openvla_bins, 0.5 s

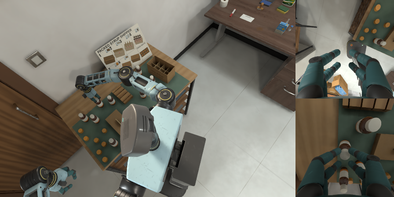R -386 2 1211, 11 46 88, 77 52 -37, 16, tips 19 -15 131, 19 16 131, -19 16 131, -19 -16 131. L -374 388 779, 12 46 88, 36 -84 39, 20, tips 19 18 131, 19 -18 131, -19 -18 131, -19 18 131. Base. Camera 1148, -12 -46 -88

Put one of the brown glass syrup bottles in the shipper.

129 131 133 128 128 128 0 128 134 128 128 123 128 128 123 128 128 133 128 128 128 128 128 128 128 45 128 128 128 128 128 128 128 128 128 128 128 128 128 128 128
